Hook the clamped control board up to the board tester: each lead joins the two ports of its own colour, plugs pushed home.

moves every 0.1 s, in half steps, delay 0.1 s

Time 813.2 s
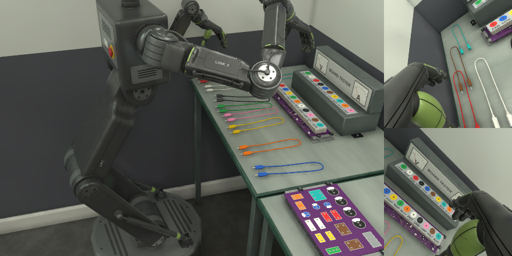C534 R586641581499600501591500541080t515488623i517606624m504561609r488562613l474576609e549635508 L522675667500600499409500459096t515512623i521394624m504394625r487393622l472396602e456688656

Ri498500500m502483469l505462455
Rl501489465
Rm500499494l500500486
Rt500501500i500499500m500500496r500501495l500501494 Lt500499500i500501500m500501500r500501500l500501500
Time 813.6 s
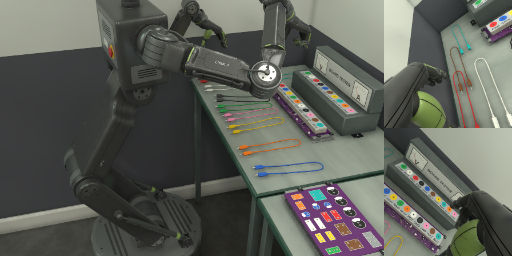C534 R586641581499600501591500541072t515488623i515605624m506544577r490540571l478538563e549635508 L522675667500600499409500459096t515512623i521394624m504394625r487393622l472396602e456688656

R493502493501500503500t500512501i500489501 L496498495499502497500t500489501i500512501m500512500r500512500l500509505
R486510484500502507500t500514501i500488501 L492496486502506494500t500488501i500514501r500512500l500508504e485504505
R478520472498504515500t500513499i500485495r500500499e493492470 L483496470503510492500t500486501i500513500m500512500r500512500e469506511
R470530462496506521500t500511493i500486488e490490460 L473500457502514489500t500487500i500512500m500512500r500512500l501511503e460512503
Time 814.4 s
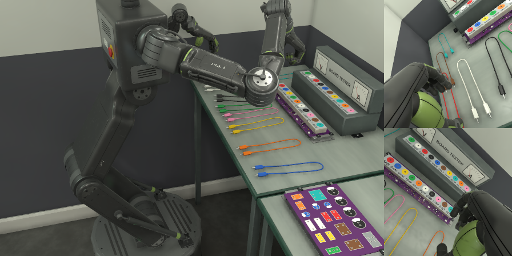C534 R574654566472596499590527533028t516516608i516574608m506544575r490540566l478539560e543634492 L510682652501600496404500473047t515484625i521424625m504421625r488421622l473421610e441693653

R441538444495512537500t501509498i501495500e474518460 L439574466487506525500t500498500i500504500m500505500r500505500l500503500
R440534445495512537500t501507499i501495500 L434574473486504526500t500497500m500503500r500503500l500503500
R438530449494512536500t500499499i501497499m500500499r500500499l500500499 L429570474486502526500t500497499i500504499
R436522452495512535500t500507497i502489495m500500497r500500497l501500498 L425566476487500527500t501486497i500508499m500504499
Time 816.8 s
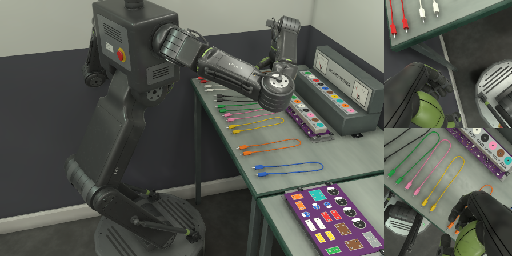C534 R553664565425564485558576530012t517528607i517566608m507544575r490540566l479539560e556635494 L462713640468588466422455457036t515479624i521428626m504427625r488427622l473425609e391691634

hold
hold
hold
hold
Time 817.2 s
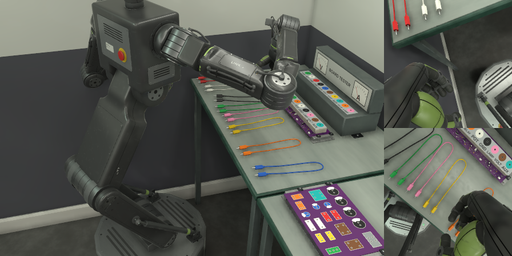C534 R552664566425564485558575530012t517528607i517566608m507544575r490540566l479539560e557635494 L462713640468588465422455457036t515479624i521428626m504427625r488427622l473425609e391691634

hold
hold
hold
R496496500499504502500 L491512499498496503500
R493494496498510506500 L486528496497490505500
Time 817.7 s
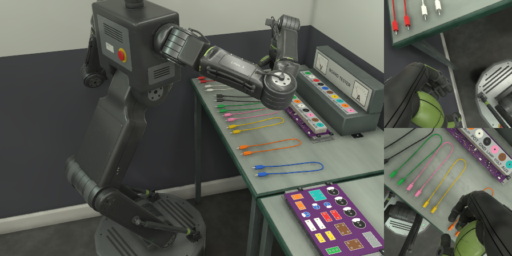C534 R552664566424564485558576529012t517528607i517566608m507544575r490540566l479539560e557635494 L462714640468588465423454456036t515479624i521428626m504427625r488427622l473425609e390691634

R491494492498516511500 L478544493495486508500
R489494491497520512500 L470558491492482512500
R488490490496524514500 L458574488492478516500
R486490489494528517500 L449584487491478518500
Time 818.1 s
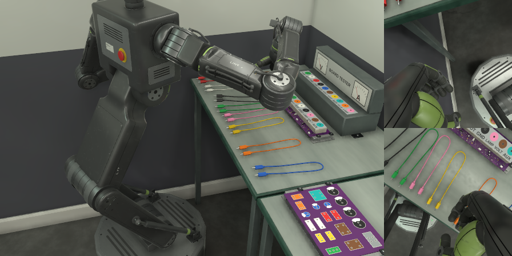C534 R550663564418556495555582519012t517528607i517566608m507544575r490540566l479539560e555633490 L456726637465583456434445449036t515479624i521428626m504427625r488427622l473425609e385689627

R486490489494530520500 L442588487493478519500
R488490490494530520500 L437588484494478517500
R489490491493530519500 L434586484498482515500
R492490490492532521500 L429584486498484515500
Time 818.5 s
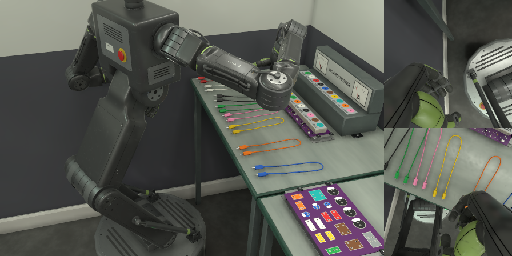C534 R547660562411544513544590503012t517528607i517566608m507544575r490540566l479539560e552630485 L442745633462575446450434443036t515479624i521428626m504427625r488427622l473425609e378686618

R494490491493532522500 L426580486499486513500
R493490493493530522500 L425578488500488512500
R493490493492528521500 L423574487502490508500
R494492494492528521500 L420572487500490507500
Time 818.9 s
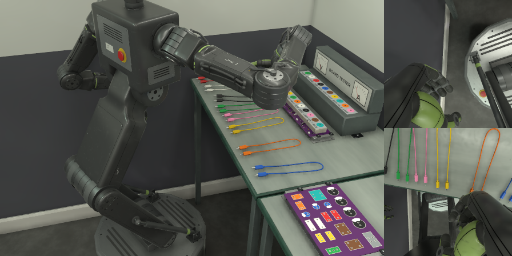C534 R546658561410530531528595490012t517528607i517566608m507544575r490540566l479539560e548626480 L426762630461571442462430440036t515479624i521428626m504427625r488427622l473425609e372681613

R496492495492530521500 L420570485498488506500
R497494493492530521500 L420568480498488506500
R497494493492530523500 L417566474497488508500
R497496493492528523500 L419566467496486510500
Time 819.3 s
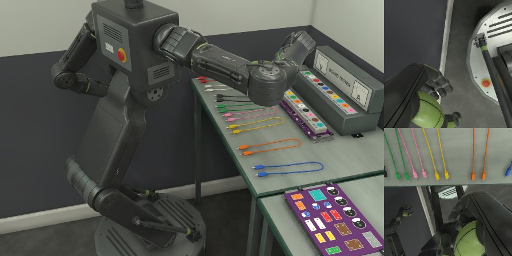C534 R546656560414520548512597480012t517528607i517566608m507544575r490540566l479539560e545622476 L411775626463569438470427438036t515479624i521428626m504427625r488427622l473425609e369679610

R498496496493528522500 L421564460496484510500
R499498497492528523500 L422562455496482510500
R500500496492530523500 L424560452497482512500
R502502497493530522500 L427560451500482514500
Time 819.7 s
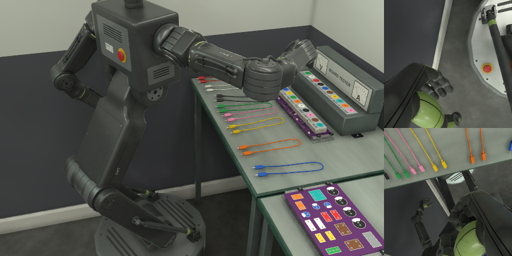C534 R546656559424509564489596475012t517528607i517566608m507544575r490540566l479539560e542617473 L393789616466564431483424438036t515479624i521428626m504427625r488427622l473425609e370679606

R503504499493528522500 L430562451503484514500
R503506499494528525500 L428562452505484515500
R504508500495530523500 L436558462509488513500e530522505
R503512502495530523500 L443550471510490511500e529522511
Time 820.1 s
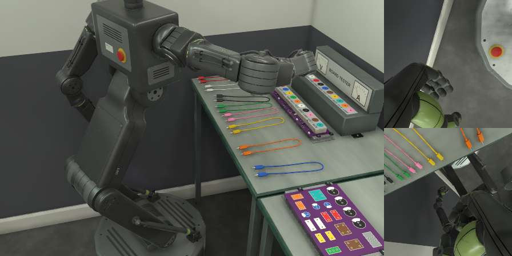C534 R547657559442499581465590476012t517528607i517566608m507544575r490540566l479539560e537610470 L377804605468562428501425434036t515479624i521428626m504427625r488427622l473425609e377684604

R502514504496530521500 L451540483511494509500e529518511
R503518507496530521500 L465528487508498505500e526516504
R503522507496530521500 L481514493505500503500e516508501
R504524509497530519500 L494504498
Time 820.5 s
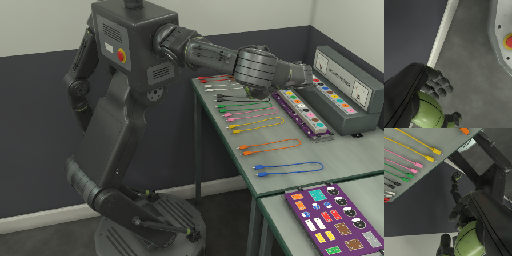C534 R548661560462494592446582483012t517528607i517566608m507544575r490540566l479539560e535606469 L369811602468565431506429430036t515479624i521428626m504427625r488427622l473425609e382687606

R503526514497532519500
R500528519497532519500 L499498502500500500500
R498530522496532521500
R497532527494532520500
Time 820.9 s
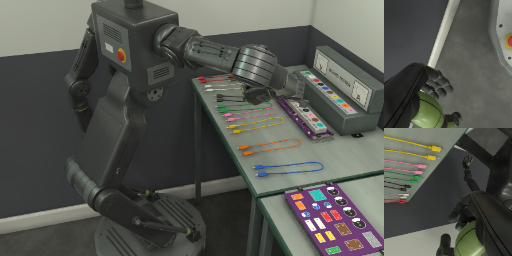C534 R550667563487492599431573497012t517528607i517566608m507544575r490540566l479539560e535606469 L369811602467565432506429430036t515479624i521428626m504427625r488427622l473425609e382687606

R496532533495532518500
R494532536497530519500
R490532541496530521500
R487530544493530522500
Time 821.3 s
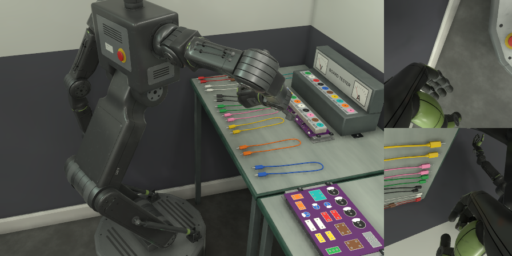C534 R549674571511495599422561512012t517528607i517566608m507544575r490540566l479539560e537610470 L369811602467565432506429430036t515479624i521428626m504427625r488427622l473425609e382687606

R484526547492530523500
R482524550494528525500
R478520553494526525500
R477516552491526525500
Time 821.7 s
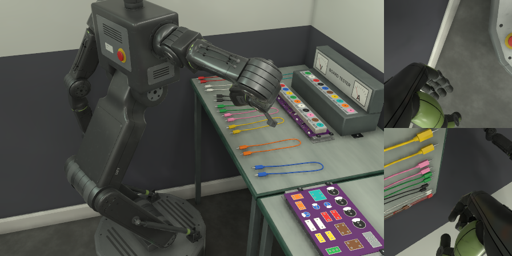C534 R547680579529502596416549524012t517528607i517566608m507544575r490540566l479539560e539615471 L369811602467565432506429430036t515479624i521428626m504427625r488427622l473425609e382687606

R477512552489524529500
R476508549491522530500
R474506548491520530500
R474504545488520530500
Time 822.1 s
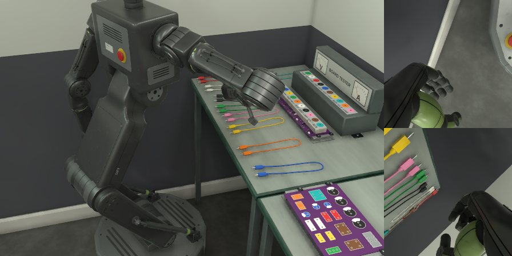C534 R541683591544519588413531538012t517528607i517566608m507544575r490540566l479539560e544627475 L369811602467565432506429430036t515479624i521428626m504427625r488427622l473425609e382687606

R474500541485518531500
R472500537485516531500
R474500533485514531500
R476502527484514533500
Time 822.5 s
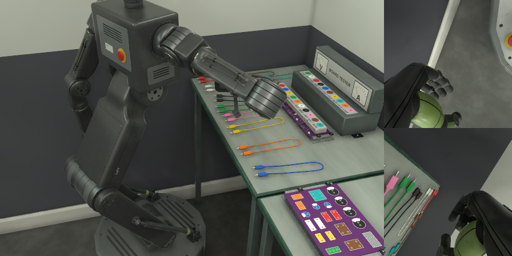C534 R535685598548539579412515546012t517528607i517566608m507544575r490540566l479539560e547636481 L369811602467565432506429430036t515479624i521428626m504427625r488427622l473425609e382687606

R478500524482514531500
R480500520481514530500
R485500516480512528500
R488502511479512529500
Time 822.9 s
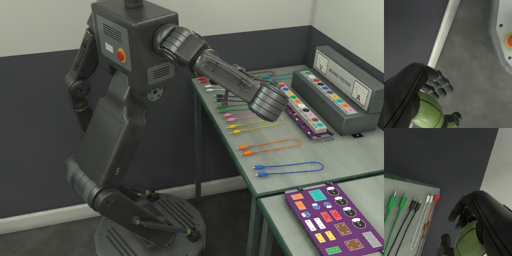C534 R530686602544560567415503553012t517528607i517566608m507544575r490540566l479539560e550641487 L369811602467565432506429430036t515479624i521428626m504427625r488427622l473425609e382687606

R490504508477512528500
R494504506477512528500
R499502502477514525500e509512523
R504502498477514525500
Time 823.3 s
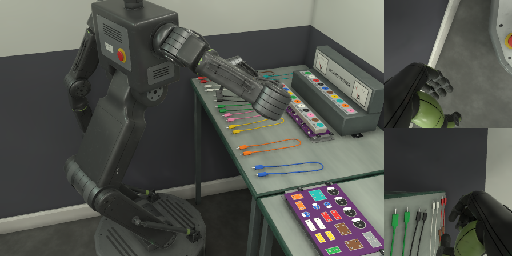C534 R528687602535578551421496561012t517528607i517566608m507544575r490540566l479539560e553643492 L368811602467565432506429430036t515479624i521428626m504427625r488427622l473425609e382687606

R507504497477514525500
R509502496476514523500
R507500497486508515500
hold
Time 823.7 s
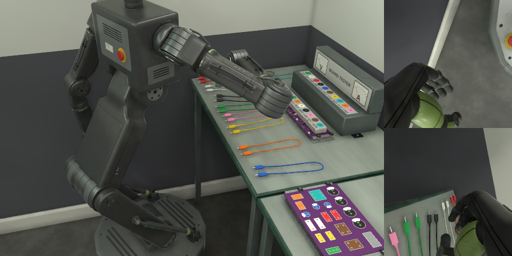C534 R529688600526589536427494568012t517528607i517566608m507544575r490540566l479539560e555644495 L369811602467565432506429430036t515479624i521428626m504427625r488427622l473425609e382687606

hold
hold
R508498498489508510500
R516498494478514519500
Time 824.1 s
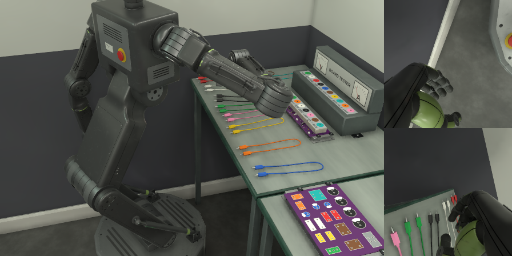C534 R530688599524592532429493570012t517528607i517566608m507544575r490540566l479539560e556643496 L369811602467565432506429430036t515479624i521428626m504427625r488427622l473425609e382687606

R520496491475518524500
R521494490477518525500
R524490489478520524500
R525486490479520525500
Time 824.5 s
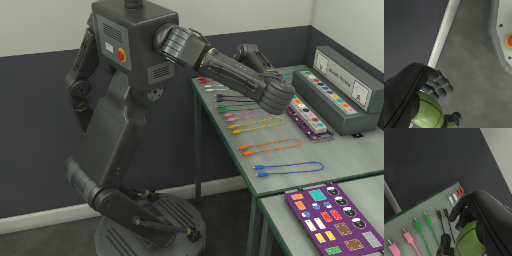C534 R534687596509599513441495580012t517528607i517566608m507544575r490540566l479539560e557641498 L369811602467565432506429430036t515479624i521428626m504427625r488427622l473425609e382687606

R527482491479520525500
R528480489479520525500
R528476489482520524500
R528472489484522525500
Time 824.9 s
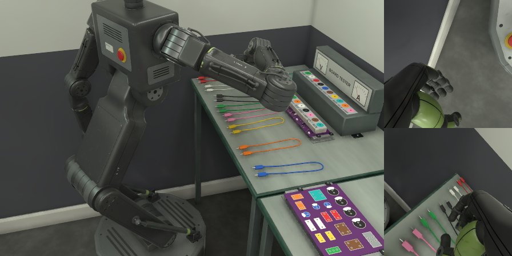C534 R539683593491600499454497589012t517528607i517566608m507544575r490540566l479539560e558639499 L369811602467565432506429430036t515479624i521428626m504427625r488427622l473425609e382687606

R526472493485520524500
R523474493489516521500
R517478496492512516500
R514482497492510512500
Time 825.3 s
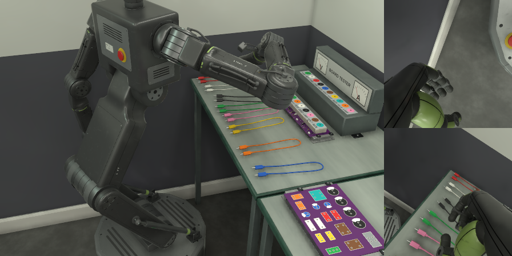C534 R543678591476597493465499594012t517528607i517566608m507544575r490540566l479539560e559638499 L369811602467565432506429430036t515479624i521428626m504427625r488427622l473425609e382687606

R507490500496506507500
hold
hold
hold
R500514500
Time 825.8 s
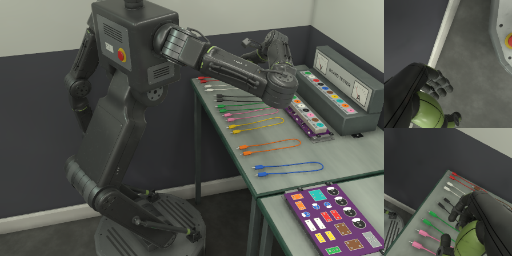C534 R544676591472596491469500595012t517528607i517566608m507544575r490540566l479539560e559637499 L369811602467565432506429430036t515479624i521428626m504427625r488427622l473425609e382687606

R500532500
R500550500
R501564503
R501580503
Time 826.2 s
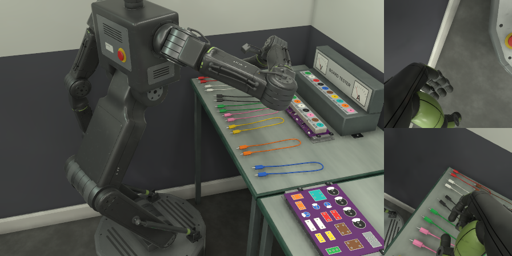C534 R544682591472596491469500595012t517528607i517566608m507544575r490540566l479539560e558639499 L369811602467565432506429430036t515479624i521428626m504427625r488427622l473425609e382687606

R502590501
R500590500e494526506
R500580500
R500562500499498497500
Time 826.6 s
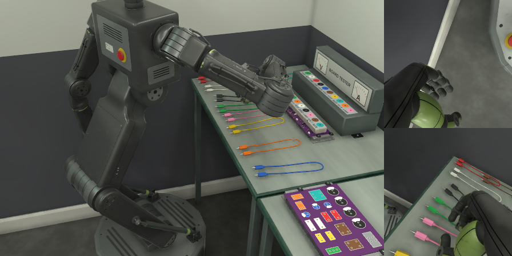C534 R544703591472596491469500595012t517528607i517566608m507544575r490540566l479539560e556647500 L369811602467565432506429430036t515479624i521428626m504427625r488427622l473425609e382687606

R500546500
R502524501
hold
R499500502
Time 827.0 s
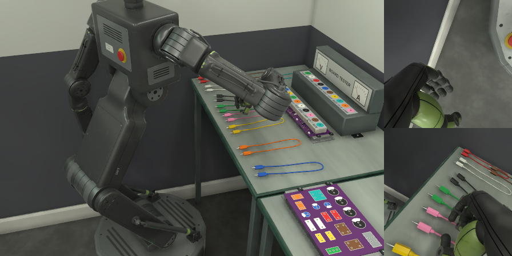C534 R544711591473596491468500595012t517528607i517566608m507544575r490540566l479539560e556649501 L369811602467565432506429430036t515479624i521428626m504427625r488427622l473425609e382687606

hold
hold
R498502499
R494504498
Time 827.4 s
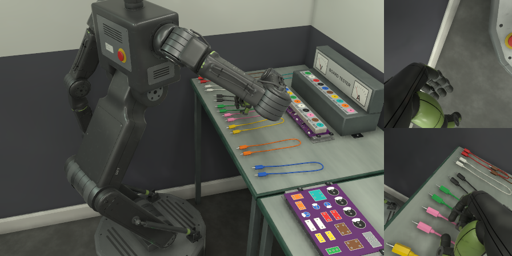C534 R544712591473596491468500595012t517528607i517566608m507544575r490540566l479539560e556649501 L369811602467565432506429430036t515479624i521428626m504427625r488427622l473425609e382687606

R492504497
R490504496500498500500
R490506496
R492506497
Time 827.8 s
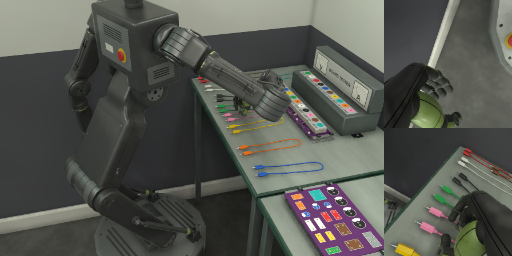C534 R542713590473596491468500595012t517528607i517566608m507544575r490540566l479539560e555650501 L369811602467565432506429430036t515479624i521428626m504427625r488427622l473425609e382687606

R492504497499498502500
R492504497
R491506499
R490506496
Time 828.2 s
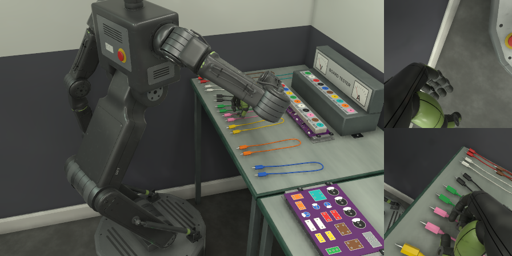C534 R541714589472596490466500594012t517528607i517566608m507544575r490540566l479539560e555650500 L369811602467565432506429430036t515479624i521428626m504427625r488427622l473425609e382687606

R490506496500498500500
R492506497
R492504497
R494506498
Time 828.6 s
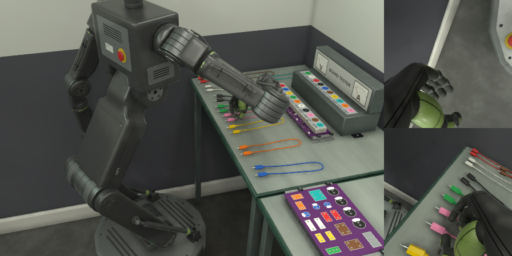C534 R538716588472596490466500594012t517528607i517566608m507544575r490540566l479539560e554650499 L369811602467565432506429430036t515479624i521428626m504427625r488427622l473425609e382687606

R495508497
R495510497
R497510498
R497510498
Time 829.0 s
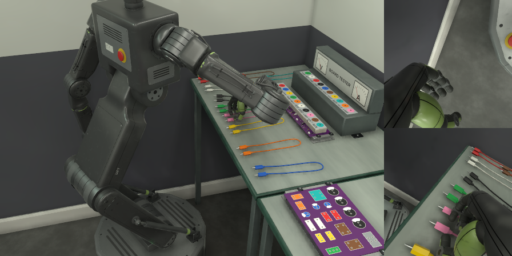C534 R537718587473596490466500594012t517528607i517566608m507544575r490540566l479539560e554651499 L369811602467565432506429430036t515479624i521428626m504427625r488427622l473425609e382687606

R497508498
R500508496
R502510497500498500500
R502510497
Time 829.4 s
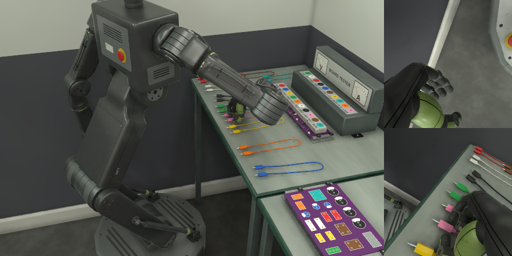C534 R537720586473596490465500594012t517528607i517566608m507544575r490540566l479539560e553652499 L369811602467565432506429430036t515479624i521428626m504427625r488427622l473425609e382687606

R502510497
R501510498
R500510500
R500498500
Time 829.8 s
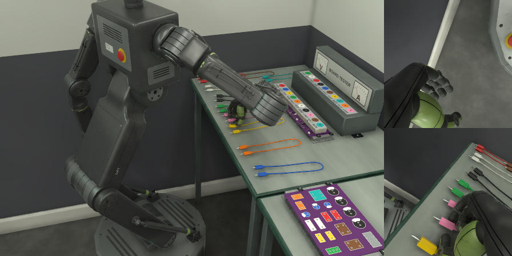C534 R537721586473596490465500594012t518528606i517566608m507544575r490540566l479539560e553652499 L368811602467565432506429430036t515479624i521428626m504427625r488427622l473425609e382687606

hold
Rt500499500
hold
hold
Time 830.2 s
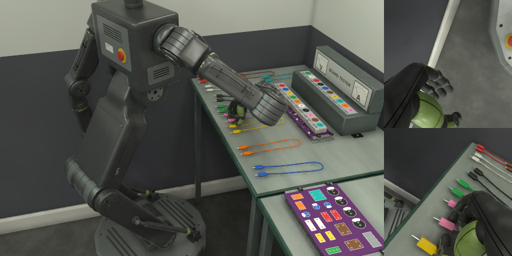C534 R537721586473596489465500594012t517528606i517566608m507544575r490540566l479539560e553652499 L369811602467565432506429430036t515479624i521428626m504427625r488427622l473425609e382687606

hold
Rt500504500i501495500
R499500502
Rt500504500i501495500
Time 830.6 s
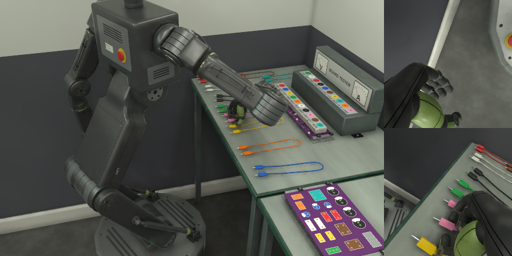C534 R537721586473596489465500594010t517529606i518564608m507544575r490540566l479539560e553652499 L369811602467565432506429430036t515479624i521428626m504427625r488427622l473425609e382687606

Rt500503500i500495500
Ri500495500
Rt500503500i500495500
Rt500503500
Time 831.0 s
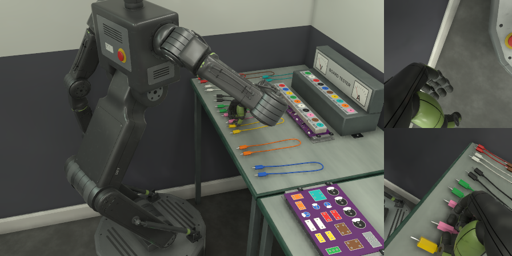C534 R537721585473596489465500594004t517532607i518558608m507544575r490540566l479539560e553652499 L369811602467565432506429430036t515479624i521428626m504427625r488427622l473425609e382687606

R502502501t500504497i501495497m500500499l500500499
R502504501t501512494i502488493m500500497r500500497l500500497
Rt502519489i504482488
R499504502t502517491i504484490m500500497r500500497l501500497
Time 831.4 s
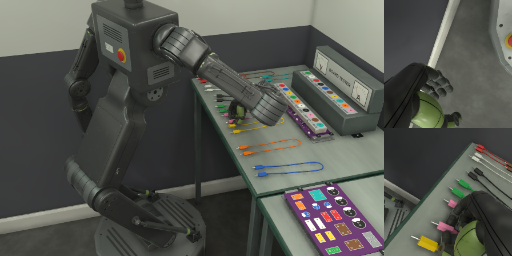C534 R537721586473596490465500594001t518534606i519556607m507544573r490540564l479540558e553652499 L369811602467565432506429430036t515479624i521428626m504427625r488427622l473425609e382687606

Rt502514493i503487492m500500497r500500497l501501498
R500506500i503487493m500500497r500500497l501501498
Ri503486492m500500497r500500497l500500498
Rt501515492m500500497l500500498
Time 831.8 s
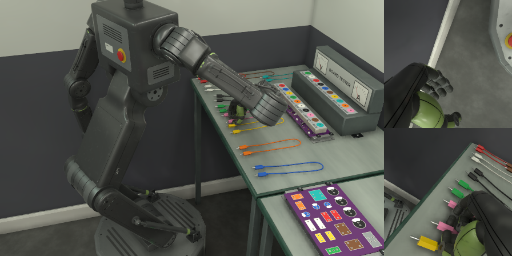C534 R537721586473596490465500594001t518534606i519556607m507544569r490540561l479540555e553652499 L368811602467565432506429430036t515479624i521428626m504427625r488427622l473425609e382687606

Rt501513494i503488494m500500497r500501498l500500498
Rt501510496i502490496l500501499
Rt500506497i501493497r499502500
Rt500504499i501496499m500500502r499501502l500500501
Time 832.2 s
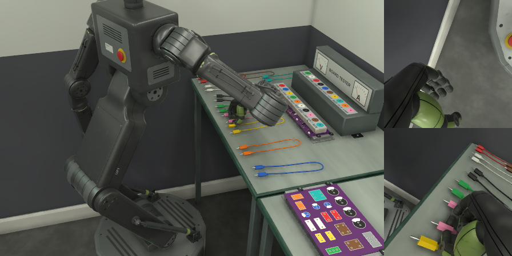C534 R537721586473596490465500594001t518534606i519556607m507544566r491541558l479541553e553652499 L368811602467565432506429430036t515479624i521428626m504427625r488427622l473425609e382687606

Rm500500503r500500503l500499502
hold
Rt500504498m500500502r500499502l501499502
hold
